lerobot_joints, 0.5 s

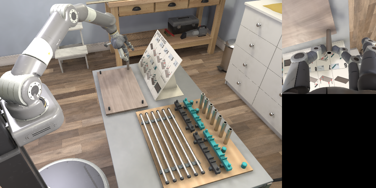R joints -37 62 -7 58 -35 63 -21, 748 337 116, 31 -22 -92, 66 75 4, 17, tips 0 -21 175, 30 99 175, 0 19 178, -30 99 175. Torso joints 722. Base. Camera 49 -799 900, 45 62 -64, 81 -59 -1
{"j1.pos": -37.0, "j2.pos": 62.3, "j3.pos": -7.3, "j4.pos": 57.6, "j5.pos": -34.9, "j6.pos": 62.6, "j7.pos": -21.1, "grip.pos": 11, "thumb_x.pos": 0.0, "thumb_y.pos": -21.1, "thumb_z.pos": 175.3, "index_x.pos": 30.3, "index_y.pos": 99.4, "index_z.pos": 174.9, "middle_x.pos": 0.0, "middle_y.pos": 19.3, "middle_z.pos": 177.9, "ring_x.pos": -30.3, "ring_y.pos": 99.4, "ring_z.pos": 174.9, "t1.pos": 721.9, "forward.pos": 0.0, "left.pos": 0.0, "turn_left.pos": 0.0}

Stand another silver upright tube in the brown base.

{"j1.pos": -36.9, "j2.pos": 59.8, "j3.pos": -7.4, "j4.pos": 58.0, "j5.pos": -35.3, "j6.pos": 64.9, "j7.pos": -23.0, "grip.pos": 18, "thumb_x.pos": 0.0, "thumb_y.pos": -26.0, "thumb_z.pos": 175.3, "index_x.pos": 30.3, "index_y.pos": 122.3, "index_z.pos": 158.3, "middle_x.pos": 0.0, "middle_y.pos": 24.3, "middle_z.pos": 177.9, "ring_x.pos": -30.3, "ring_y.pos": 122.3, "ring_z.pos": 158.3, "t1.pos": 721.9, "forward.pos": -0.1, "left.pos": 0.0, "turn_left.pos": 0.0}
